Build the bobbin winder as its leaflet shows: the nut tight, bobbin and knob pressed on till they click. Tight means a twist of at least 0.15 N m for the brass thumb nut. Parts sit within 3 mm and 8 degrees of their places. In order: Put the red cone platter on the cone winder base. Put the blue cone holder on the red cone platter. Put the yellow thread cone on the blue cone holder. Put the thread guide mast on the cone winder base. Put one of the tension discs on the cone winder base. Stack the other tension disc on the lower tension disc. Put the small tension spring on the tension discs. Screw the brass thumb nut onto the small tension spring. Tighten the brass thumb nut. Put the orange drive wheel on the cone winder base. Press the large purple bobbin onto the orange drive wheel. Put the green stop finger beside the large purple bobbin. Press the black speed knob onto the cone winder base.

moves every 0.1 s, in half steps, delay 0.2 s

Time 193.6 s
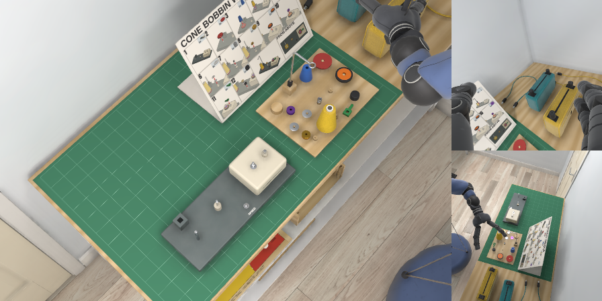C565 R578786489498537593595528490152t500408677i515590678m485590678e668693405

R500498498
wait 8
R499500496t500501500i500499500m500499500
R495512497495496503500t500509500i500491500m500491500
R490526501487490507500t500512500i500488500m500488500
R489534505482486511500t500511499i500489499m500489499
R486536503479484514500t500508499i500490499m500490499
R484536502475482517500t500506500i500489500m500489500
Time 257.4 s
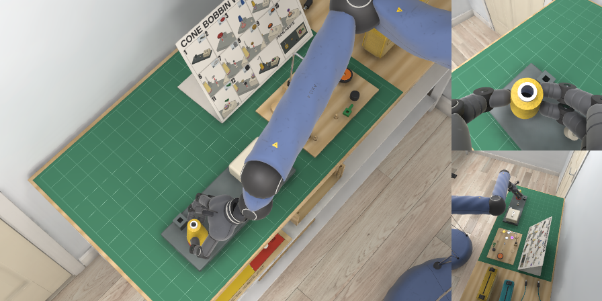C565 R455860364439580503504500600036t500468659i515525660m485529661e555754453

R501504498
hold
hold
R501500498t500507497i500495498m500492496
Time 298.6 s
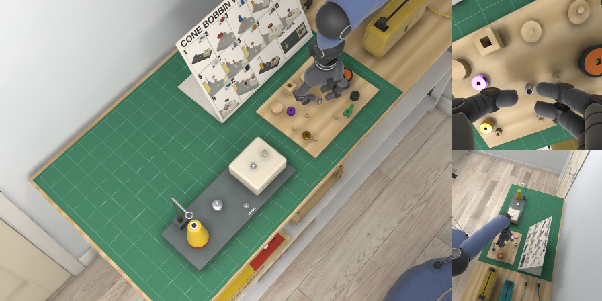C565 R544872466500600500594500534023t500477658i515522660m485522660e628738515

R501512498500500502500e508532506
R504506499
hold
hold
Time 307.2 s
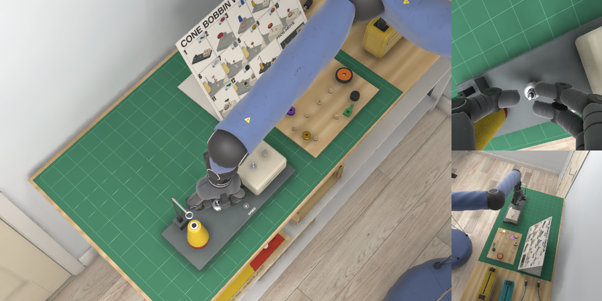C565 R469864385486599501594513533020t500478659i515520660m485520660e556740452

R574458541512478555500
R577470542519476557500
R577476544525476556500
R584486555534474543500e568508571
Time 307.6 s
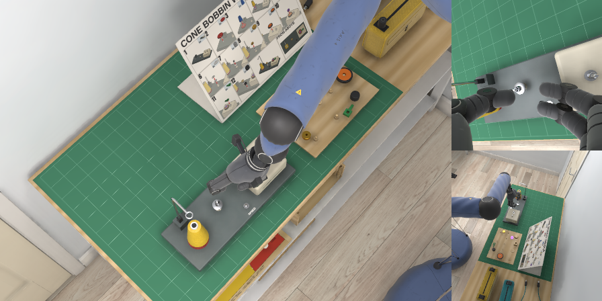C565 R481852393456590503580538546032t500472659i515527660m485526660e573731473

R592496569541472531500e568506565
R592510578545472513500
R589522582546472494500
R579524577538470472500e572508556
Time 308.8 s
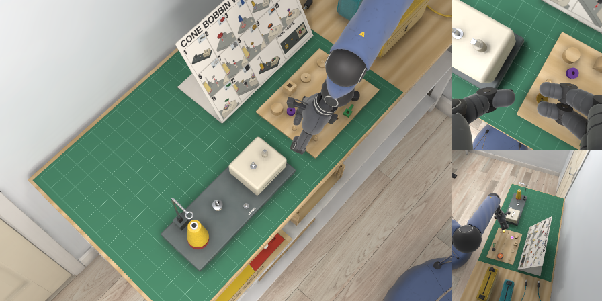C565 R528861433477597506528500596032t500472659i515527660m485526660e608728502

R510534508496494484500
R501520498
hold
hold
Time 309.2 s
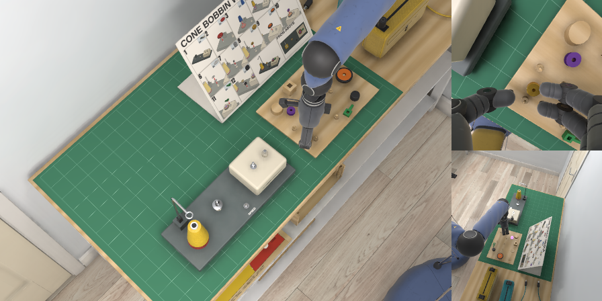C565 R534871439499600499519501598032t500472659i515527660m485526660e606736503

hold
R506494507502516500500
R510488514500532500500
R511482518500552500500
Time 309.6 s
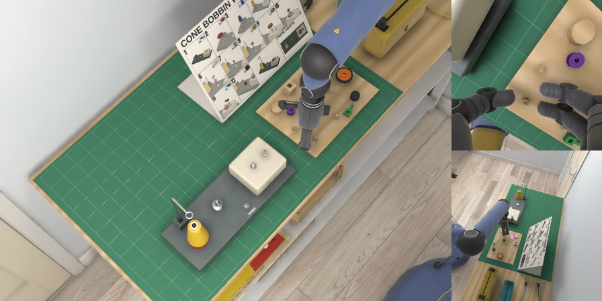C565 R533872438500600499519501598032t500472659i515527660m485526660e605736503

R512480522500568500500e524504514
R512480524500580500500e527504516
R512480522500586500500e527506516
R512480522500588500500
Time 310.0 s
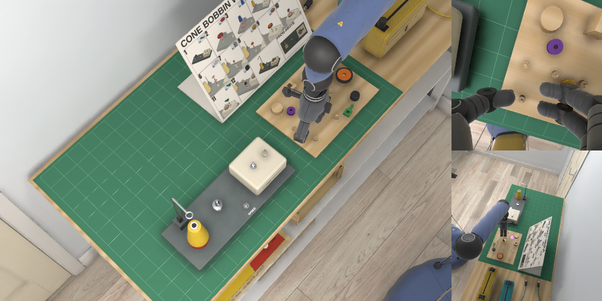C565 R535869443500600500552500585032t500472659i515527660m485526660e610737506

R510482522500590498500
R510486522500590498500
R510490524500590500500e521512511
R510494524502590500500e522512513
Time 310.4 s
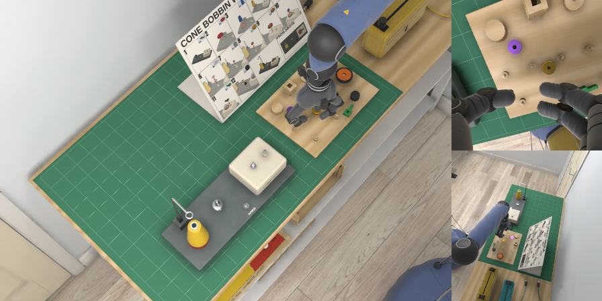C565 R538865448500600500594500535032t500472659i515527660m485526660e616738510

R511496526500590500500e524514512
R512504524500586500500
R510510524500582500500
R509516518502570500500
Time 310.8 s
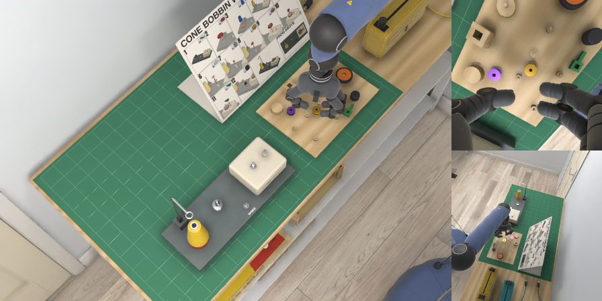C565 R540864454500600500595499469032t500472659i515527660m485526660e621741513

R507520513502556500500
R503522505500534500500
R502520500500516502500e503512503
R501512498
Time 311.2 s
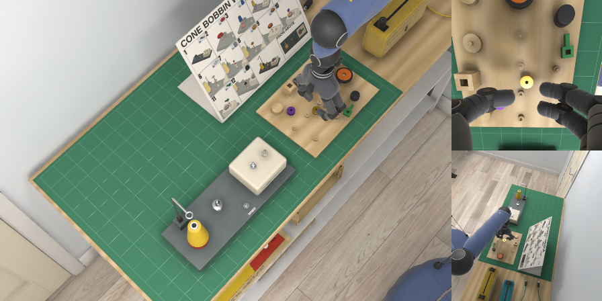C565 R541868458501600500566500425032t500472659i515527660m485526660e624745515

hold
R501498498500500500500
hold
hold
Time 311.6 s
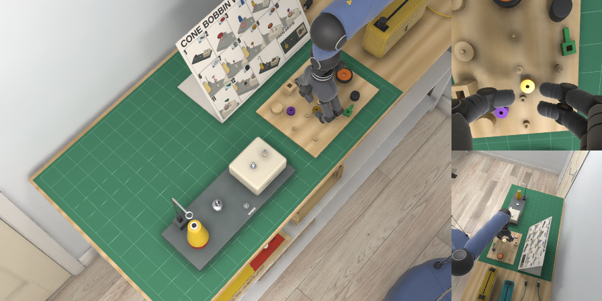C565 R542871459500600500560500420032t500472659i515527660m485526660e624747515

R504506501
R507516504
R505526505
R503528503t500506500i500495500m500496500
R504524499t500507500m500495500
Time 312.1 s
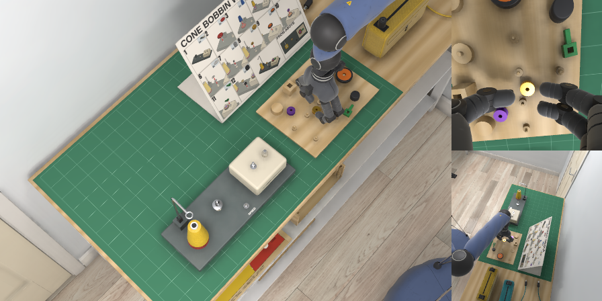C565 R542873459500600500560500420032t500472659i515527660m485526660e625748515

R503516497i500495500m500495500
R501506496t500503500i500495500m500495500
R501500498i500495500m500495500
Rt500497500i500495500m500495500
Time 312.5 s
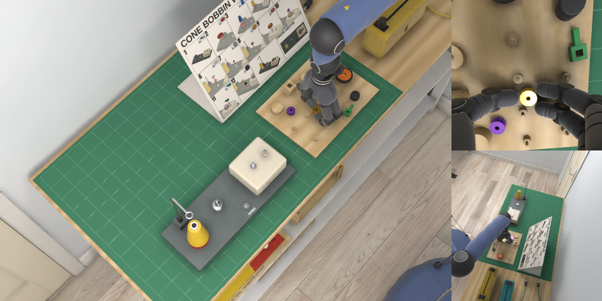C565 R543879460501600500560500420021t500478659i515522660m485522660e624751515

Ri500494500m500500499
Rt500500499i500499499m500499499
Rt500505498i500499499m500498499
Rt500508497i500498498m500495498
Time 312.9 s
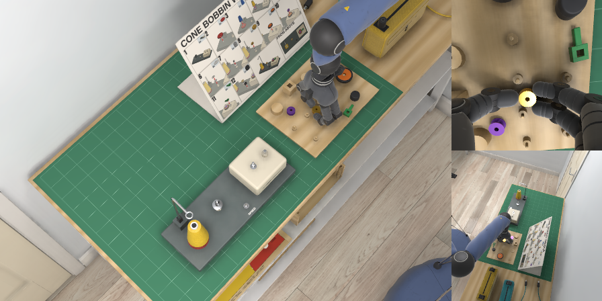C565 R543879460500600500560500420019t500476659i515516661m485518660e624751515

Rt500504499i500499499m500497499
R499494496500498500500t500504498i500498498m500496498
R494480491500496500500t500504498i500497498m500495498
R485464483500492500500
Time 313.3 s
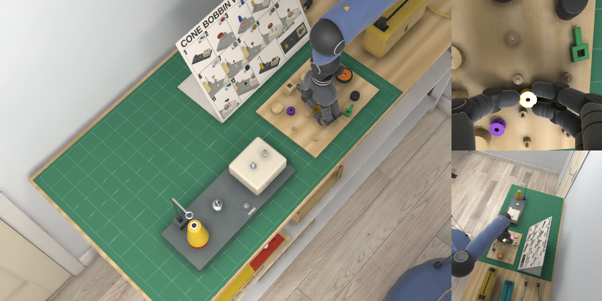C565 R543880460500600500560500420016t500479658i515516660m485518660e624751515

R466448465500482500500t500505498i500496499m500494498e464470480
R447440447500470500500e445462471
R434438434500458500500m500493497e430462460
R428438428502450500500e422462452
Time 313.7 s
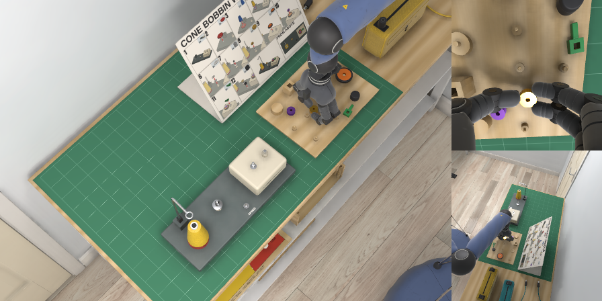C565 R539873457500600500566500425015t500480658i515516659m485518660e620747513

R424440420502444500500t500506497i500496498e415462443
R423446418500438500500t500507497i500495498m500492497e416462437
R425454416500434500500t500508497m500492496
R424458412500432500500i500495498
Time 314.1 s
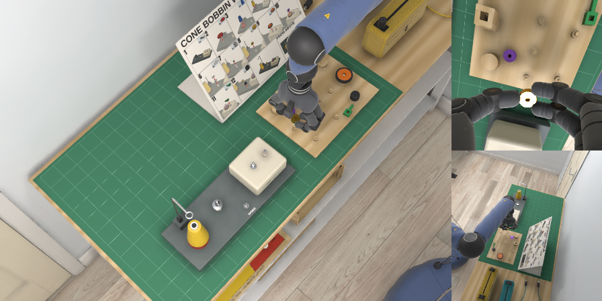C565 R523861442500600500588500453015t500480658i515515660m485518660e604738503

R425464408500432500500m500491496
R425470408500432500500e421472417
R421474409500432502500e421472409
R418476412500432502500
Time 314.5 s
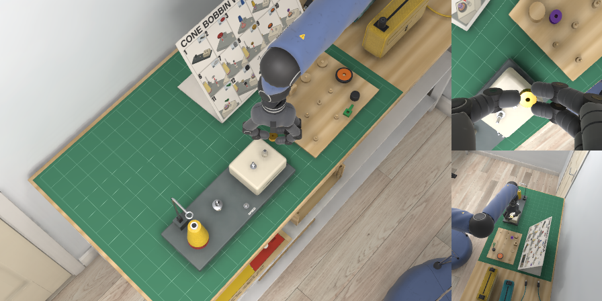C565 R506852423501600500600499502014t500480658i515515660m485517660e586731487

R416486414500436502500
R417500416500442502500
R421516417500448502500
R430528421500456502500
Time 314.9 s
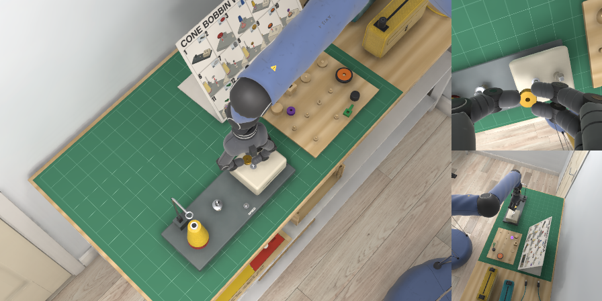C565 R488848404501600500587499550014t500480658i515515660m485517660e569725466

R446536435500466502500e451522420
R463538452500476502500
R480532472499488502500
R495526489499496502500
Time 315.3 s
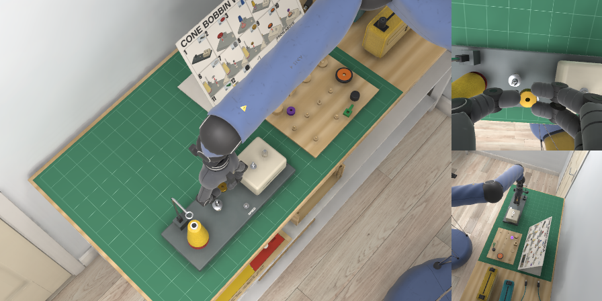C565 R473854388501600501565499576014t500480658i515515660m485517660e556728446

R500514500
R502504500t500505498i500497499m500493497
hold
hold
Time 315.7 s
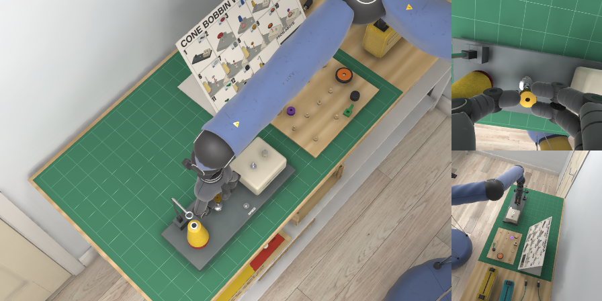C565 R470860385501600500561500580014t500480658i515515660m485517660e553732442

R501498498
R500502498502500500500
R499506496
R499506496
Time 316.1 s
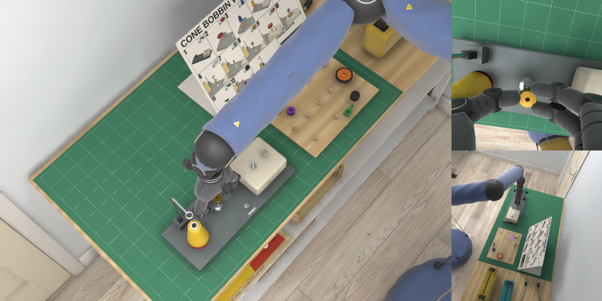C565 R470860385500600500561500579014t500480659i515515660m485517660e553732442

R501502498
R503500497
R503502497
R501504498
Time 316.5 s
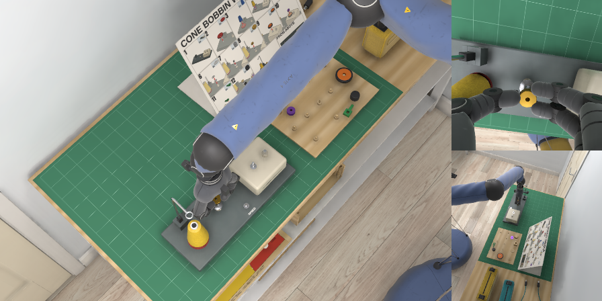C565 R469862385501600501561499579014t500480659i515515660m485517660e553733441

R501506498
R501506498
R501504498
Rt500506497
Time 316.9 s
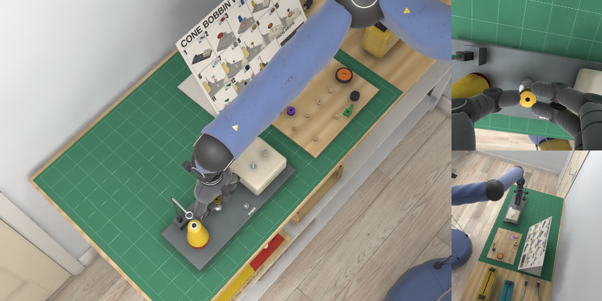C565 R469863385501600501561499579014t500480659i515515660m485517660e553734441

Rt500507497i500496498m500493496
Rt500508496i500495498m500492496
hold
R501500498500506500500
R501498498500542500500
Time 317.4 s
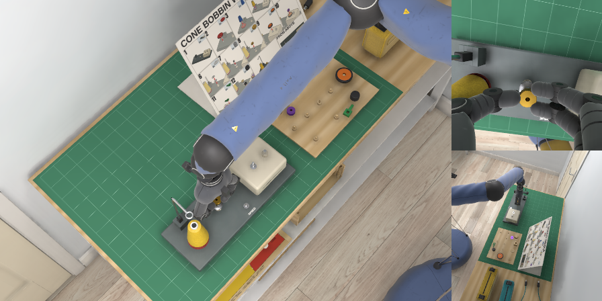C565 R469864385501600501561499579014t500480658i515515660m485516659e552734441

R503498497498582500500
R504498499499600502500
R504498499500604502500
R503498497500604500500e495538503
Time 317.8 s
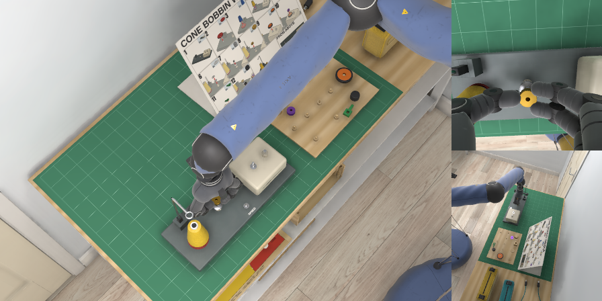C565 R469864385501600500582499557013t500480658i515515660m485516659e553738443

R503498497500602500500
R503498495500600500500
R503498495500598500500
R503498495500598500500
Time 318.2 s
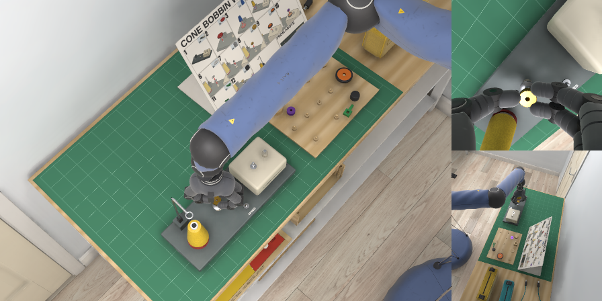C565 R470864385500600500599500484013t500480658i515515660m485515659e553745447

R503496495500600500500
R501498496500600500500e498530500
R500496494500600500500
R500496494502600501500
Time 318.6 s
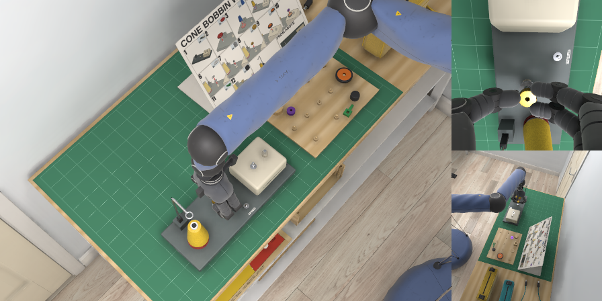C565 R470864385501600500563499422013t500480658i515515660m485515659e553753449

R500496494500600502500
R500496494500598500500
R500496494500598500500
R499496494500598500500
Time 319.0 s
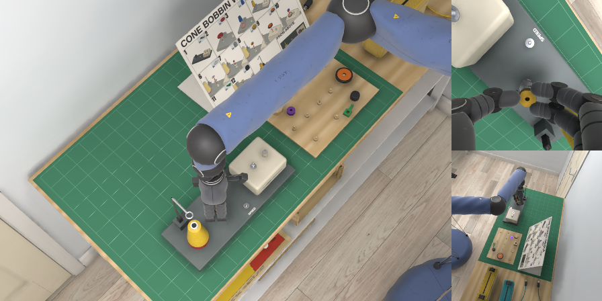C565 R470864385500600500493500400013t500480658i515515660m485515659e553759450

R499496494500596500500
R499496494500596502500
R499496494500596502500
R497496495500594500500e494486491
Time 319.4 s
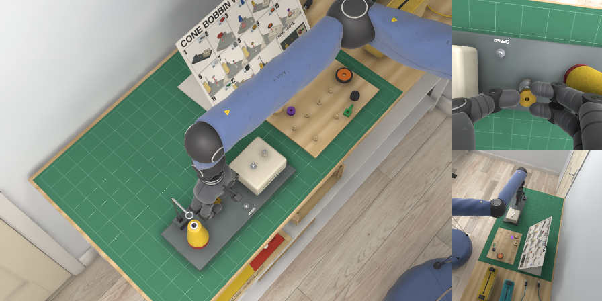C565 R470864385501600500429501430013t500480658i515514660m485515659e553763450

R497496495500594500500e493486489
R497496495500590500500
R497496495500560500500
R499498496500524502500t500507497i500497499m500495498
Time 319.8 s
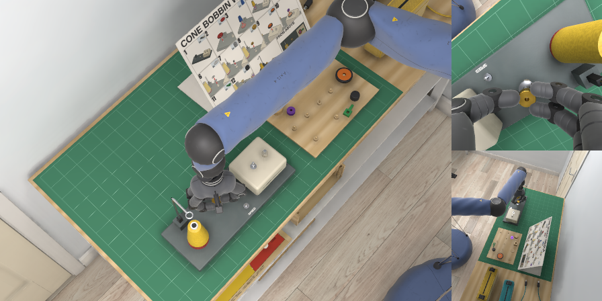C565 R470864385501600500400501493013t500479658i515514660m485515659e553762449

R499496496500504502500t500503499i500499500m500498500
R499498496500492500500t500499500i500501500m500501500e496456491
R499500496500458500500t500498500i500502500m500502500e495444487
R501502496500422500500t500497500i500503500m500503500
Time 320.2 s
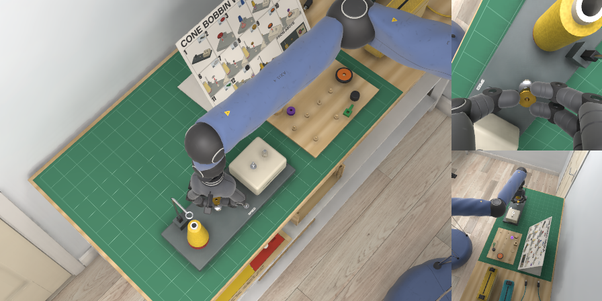C565 R470864385500600500402500521013t500479659i515514660m485515659e553763450

R501502498500404500500
R502498500500402500500
R502498500500400500500i500501500e498470490
R502496500500402500500
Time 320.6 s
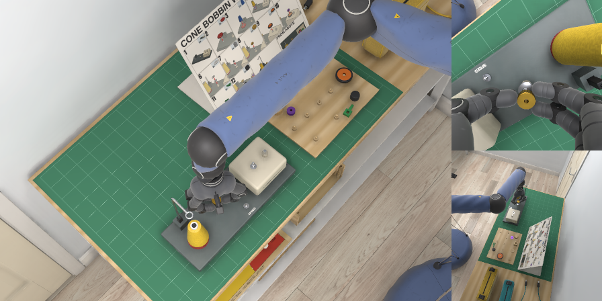C565 R470865384501600500404500473020t500475659i515517660m485518659e553754448

R501496498502400500500t500502500i500503500m500502500
R500498498500398500500t500503500
R500498498500398500500e496468483
R500498500500398500500
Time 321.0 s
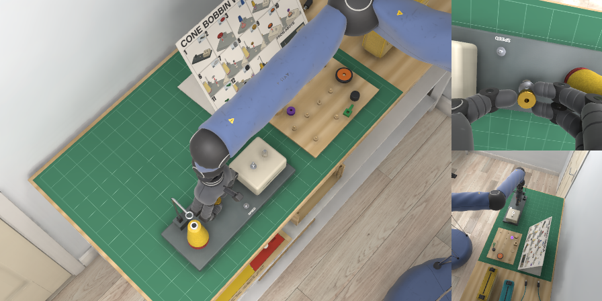C565 R470865385501600500447500415021t500475659i515518660m485519659e553747447

R501496498500398500500t500502500
R501498498500398500500e497468480
R501496496500396500500
R501496496500396500500
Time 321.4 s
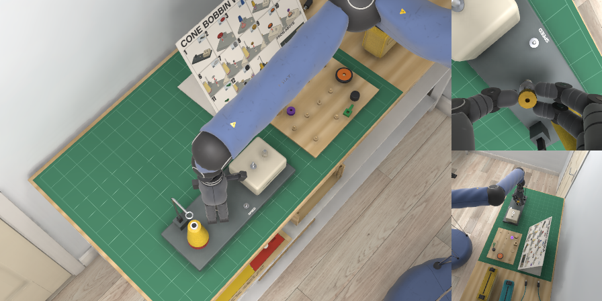C565 R470865385501600500521500402020t500477659i515520660m485520659e553740444

R501498498500398500500t500501499e495466472
R501498496500396500500
R503496495500392500500
R503496497500392500500
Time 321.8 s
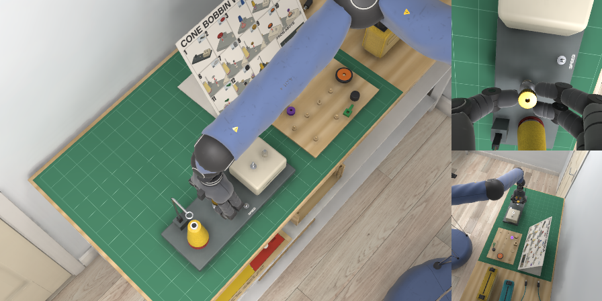C565 R469865385501600500583499445020t500478659i515520660m485520659e552731439

R501498498500394500500e499462465
R501498498500392500500
R503498497500394502500i500497500m500497501
R503496497500418502500i500495500m500496501e498490486
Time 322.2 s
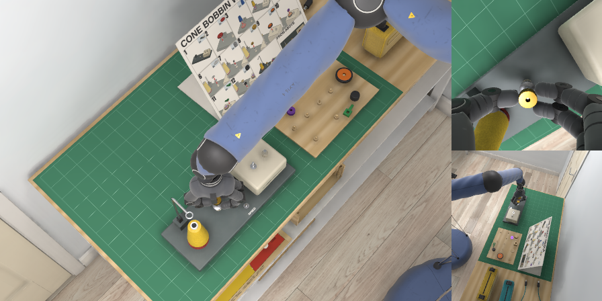C565 R469865384501600500598499521020t500478659i515520660m485520659e552722432

R502496500500446500500i500500499m500496500e498514507
R501498498500472500500i500501500m500495500
R501498498500490500500m500495500e497516505
R501496498t500501500i500498500m500499500
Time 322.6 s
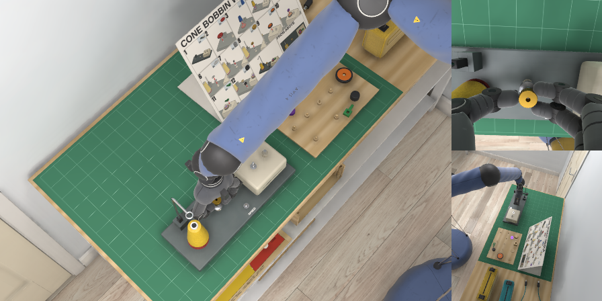C565 R469865384501600500567499574017t500478658i515518660m485517660e552718429

Rt500505498i500496498m500498498
R501498498500506500500
R501496498500540502500t500504498
R500492498500582502500t500504498i500497499m500497498
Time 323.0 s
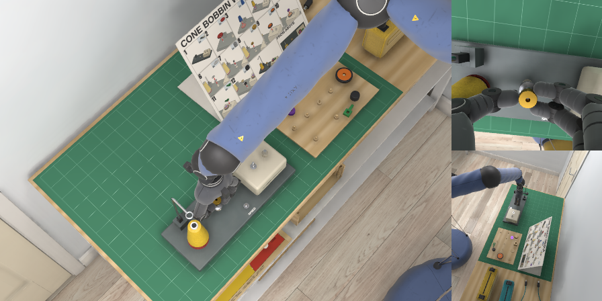C565 R469865384501600500563499577016t500479658i515518660m485515661e552719430

R500494498500604502500t500505497i500496498m500496497
R500494498500608500500t500506497i500495498m500495497e496546526
R501494498500606500500t500506497m500494497
R501494496500604500500i500495498
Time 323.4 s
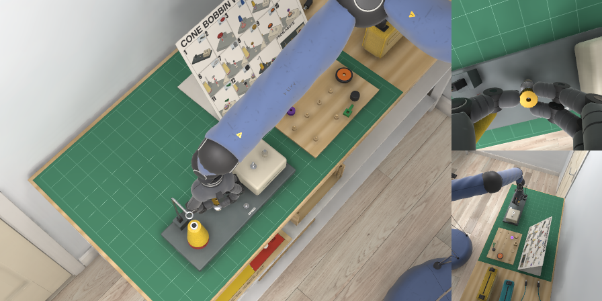C565 R469865384500600500593500537014t500480658i515517660m485515660e552725436

R501494496500604500500t500508496i500493497m500493497
R501494496500602500500e497542513
R501494496500602502500m500494498
R501494496500602502500
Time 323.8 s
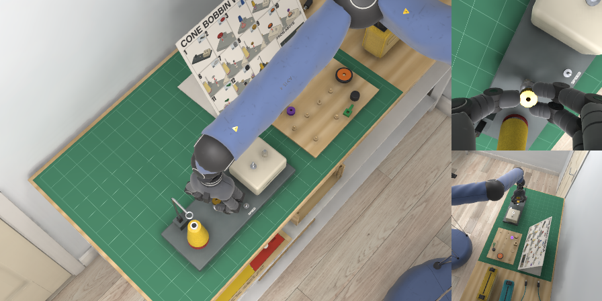C565 R469865385500600500592500460013t500480658i515517660m485514659e552735441

R501494496500602500500
R501494496498602500500e498536507
R500494494498602500500
R499494494500600500500
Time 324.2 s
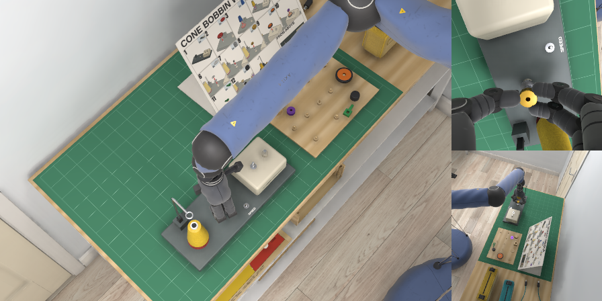C565 R469865385500600500538500408012t500480658i515516660m485514660e553743445

R499494494500598500500
R499494494500598500500e495534497
R499494494500598500500
R498494492500598500500
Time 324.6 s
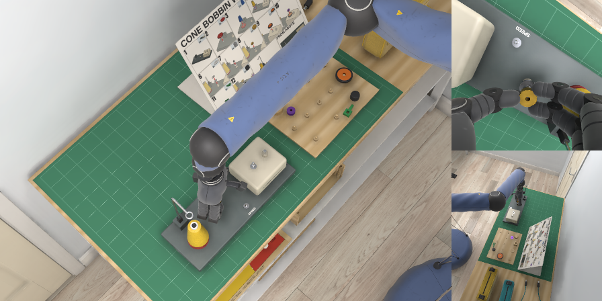C565 R470865385500600500464500407012t500480658i515516660m485513660e553750448

R499494494498598500500e500528498
R499494494498598500500
R499492494500598500500
R497494495500596500500
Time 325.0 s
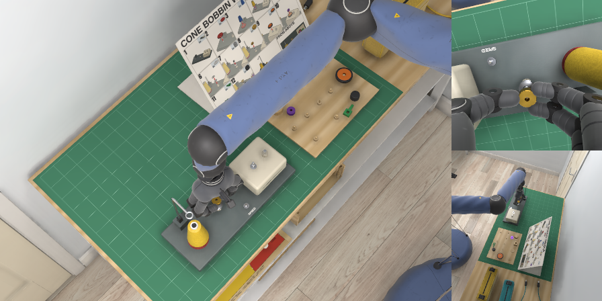C565 R470865385500600500411500455012t500480659i515515660m485513660e553756449

R496494493500570500500e494510491
R497494495500532500500i500496498m500496498e494492493
Rt500504498i500498499m500498499e494480493
R497494495500494500500t500500499i500501500m500501500e496480491
